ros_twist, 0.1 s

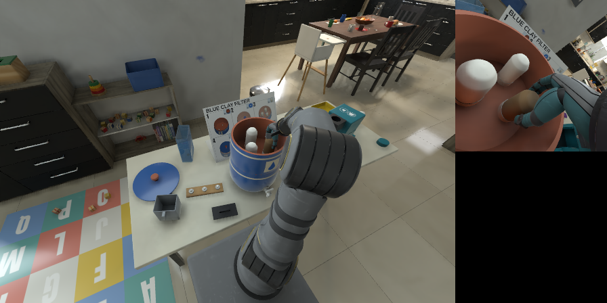R 413 -262 258, -1 1 -100, 96 -29 -1, 52, tips 13 7 105, 18 71 105, 4 71 106. Base. Head -25 48. Camera 10 125 780, 61 -28 -74, -42 -91 0

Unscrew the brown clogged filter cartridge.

twist: {linear: {x: 0.000, y: 0.000, z: 0.000}, angular: {x: 0.02, y: -0.01, z: -1.11}}
gripper: {position: 0.051}
thumb: {thumb_x: 0.000, thumb_y: 0.000, thumb_z: 0.000}
index: {index_x: 0.000, index_y: 0.000, index_z: 0.000}
middle: {middle_x: 0.000, middle_y: 0.000, middle_z: 0.000}
cmd_vel: {linear: {x: 0.000, y: 0.000}, angular: {z: 0.00}}
head: {pan: 0.00, tilt: 0.00}
